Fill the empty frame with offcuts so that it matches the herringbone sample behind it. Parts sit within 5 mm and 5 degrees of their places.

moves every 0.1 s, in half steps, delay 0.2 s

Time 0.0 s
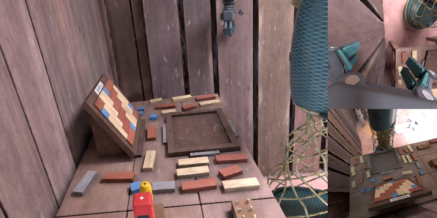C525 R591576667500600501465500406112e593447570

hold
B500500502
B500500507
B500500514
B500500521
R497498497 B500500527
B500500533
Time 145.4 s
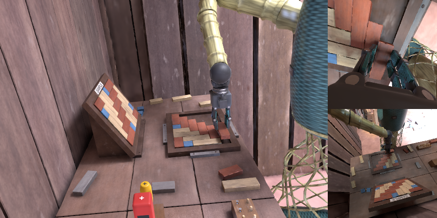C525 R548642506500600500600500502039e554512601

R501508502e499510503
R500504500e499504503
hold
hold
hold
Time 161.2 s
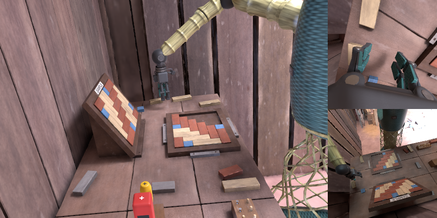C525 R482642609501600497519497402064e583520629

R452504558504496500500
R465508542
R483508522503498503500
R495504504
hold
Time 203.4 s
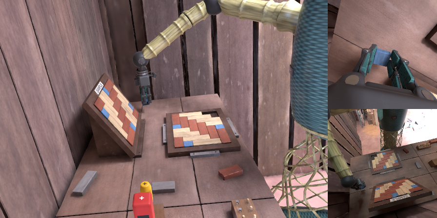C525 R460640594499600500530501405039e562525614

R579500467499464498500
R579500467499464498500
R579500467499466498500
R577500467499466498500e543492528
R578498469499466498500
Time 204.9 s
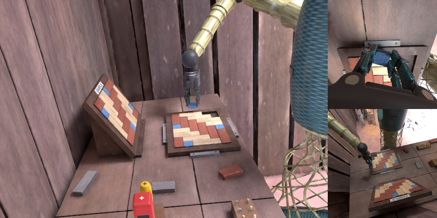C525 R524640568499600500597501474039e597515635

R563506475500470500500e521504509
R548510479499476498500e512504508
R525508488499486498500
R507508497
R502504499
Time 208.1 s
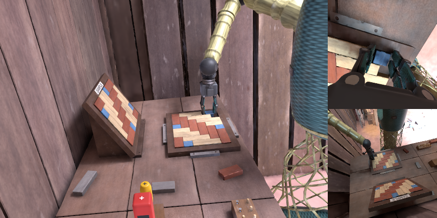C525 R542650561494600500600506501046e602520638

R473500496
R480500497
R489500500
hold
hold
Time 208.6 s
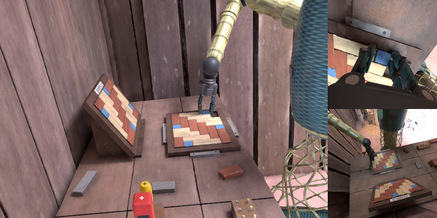C525 R537649561485599500599515501046e604521639

hold
R504492499
R506484498500500500506
R505472490500502500500
R501466476500504500511e499486496
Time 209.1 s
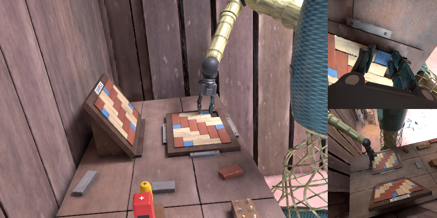C525 R537649561484599499599516501046e604521639

R502474445499512498500e463490482
R506488416499522496506e427494468
R506496401496526495500e410500456
R507498398496528495500e405502449
R508498400497528497500e405506445
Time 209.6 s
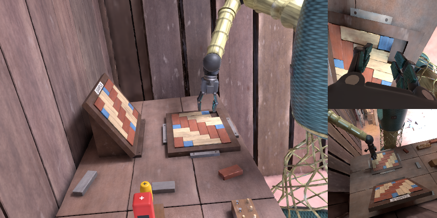C525 R538642549485599500599515492065e597518635

R507500398497528497500e406512442
R506500396496528495500e408516435
R506500396496528495500e411518432
R507500398497528497500e416522428
R505500399497528497500e419520425
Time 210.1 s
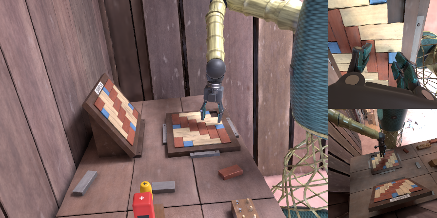C525 R540642521489599500593510465064e570520619

R505500399496528495500e424522420
R505500399497528497500e428524416
R507500398497528497500e433524412
R507500398497528497500e438526413
R505500399499528496500e442526413
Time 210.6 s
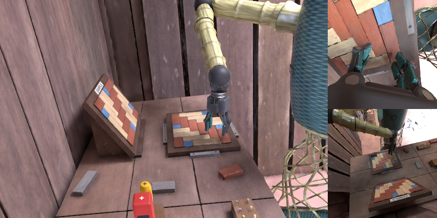C525 R541642493493600501580506441064e547525597

R507500398499530496500e447528409
R505500399499530496500e453524407
R505500399497528497500e459524413
R506500401497528497500e466530413
R506502407499528496500e470528413
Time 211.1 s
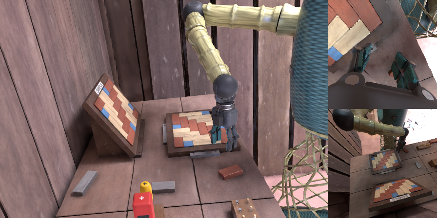C525 R543642464497600501560503420064e531532571

R506508427499524498500e477522432
R505512447499518498500e485524452
R503512475499512498500
R500506494
R500502500
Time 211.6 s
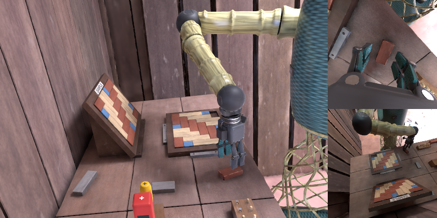C525 R545644442500600501540501408064e523539550

hold
hold
R503522501500504500488
R503540501500508500500e497532499
R502538499
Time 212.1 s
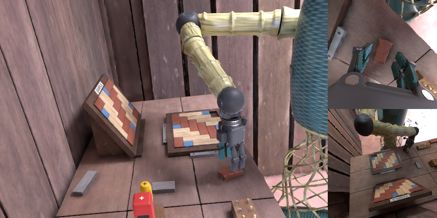C525 R545645441500600500538500407064e523540550

R500524500
R500512500
hold
hold
R500500500500500500460
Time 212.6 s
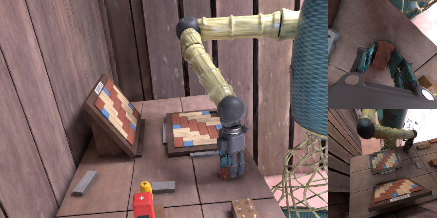C525 R545653441500600500534500406052e522546549

R502500499500500500460
R502500499500500500460
R500500500500500500490
R500500500500500500490
R500500500500500500490
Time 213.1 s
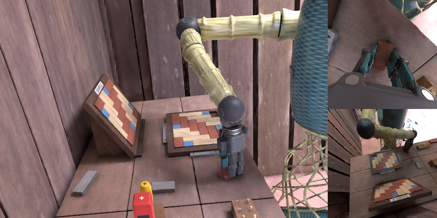C525 R545653441500600500534500406039e522546549

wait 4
R500488500
R501472502
R501450513500498500500e506464521
R501438530500492500500e512456542
R501454562500482500500e522462571
R499480591500472500500e531470589
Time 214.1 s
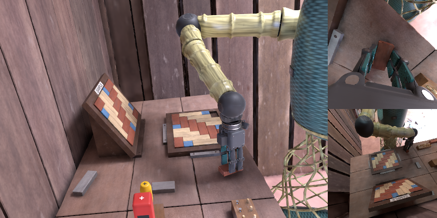C525 R545647442500600500535500406039e523541551

R501494605500468500500e538476603
R501498607500468500500e545478603
R502500604502468499500e548474599
R502500604502468499500e554476599
R502500604502468499500e560478599
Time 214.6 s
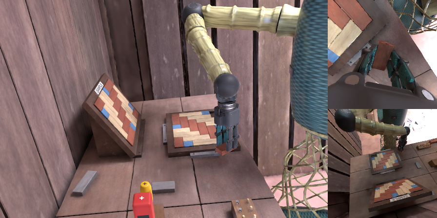C525 R545640466499600499557500418039e532533575

R501500605502468499500e567478598
R501500605502468499500e572478596
R502498604500470500500e580478589
R502498603500468500500e585482585
R502498603502468499500e588486581
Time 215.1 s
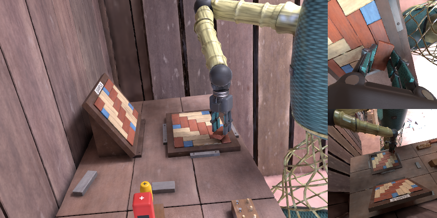C525 R546640496500600499580500440039e551527603

R502500603502468499500e590486576
R500500603502468499500e596490574
R501500605502468499500
R501500605500468500500
R500500603501468502500e604498556
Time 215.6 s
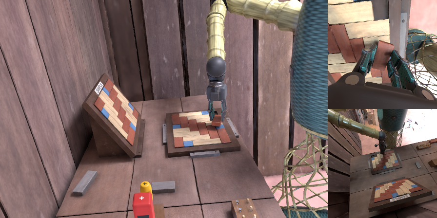C525 R546640525500600499594500467039e577524626

R501500596503468501500e596506548
R500504577502472499500e573508533
R499510556502478499500
R499510530502488499500
R501506508
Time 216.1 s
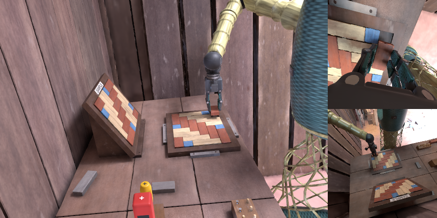C525 R547641552500600499600500496039e604524640

hold
R499500498
hold
hold
R499502498501500502500
R500508496
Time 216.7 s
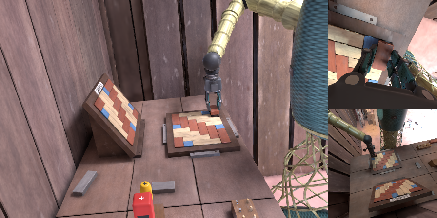C525 R547642556500600500600500501039e607525641

R501510497
R499508498
R499504498
hold
hold
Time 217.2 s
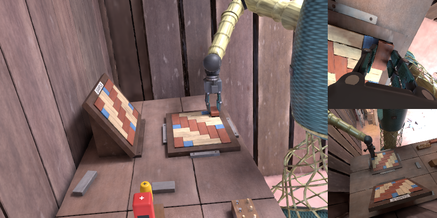C525 R547644555499600500600501501039e606525641

R500500500
R500502500
R502508499
R502510499
R499510498
R499510498
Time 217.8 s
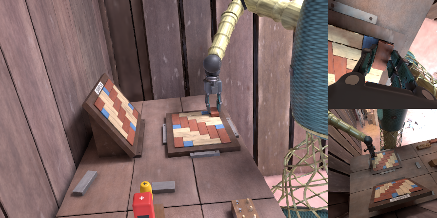C525 R547646555499600500600501502039e605526641

R500510500
R500508500
R500506500
hold
hold
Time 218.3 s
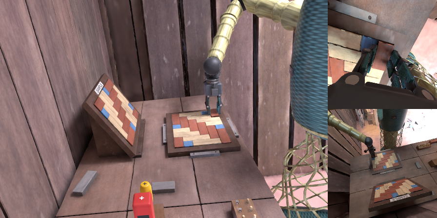C525 R547648555499600500600501502039e604527640

R501500497500500500510
R501500497500500500507
hold
R500500500
hold
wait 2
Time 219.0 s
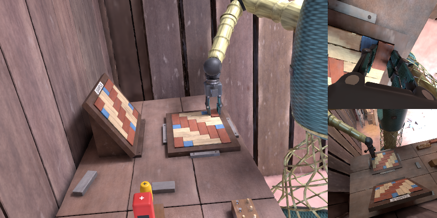C525 R547649555499600500600501502039e603527640

hold
R499498498500500500540
R499488498500500500540e511504506
R500474500500500500540e517496506
R500450500500500500540e523478504
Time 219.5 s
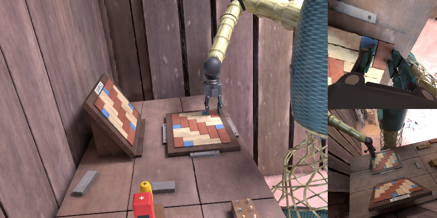C525 R547649555499600500600501502052e603527640

R499428498500500500527e532468505
R499410498e542466507
R499404498e541466505
R500410500e535470501
R500422500501500497500e528472500
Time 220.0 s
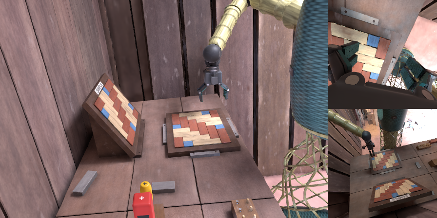C525 R547630555499600500600501501112e612521642

R499442498
R499464498
R500484500
hold
hold
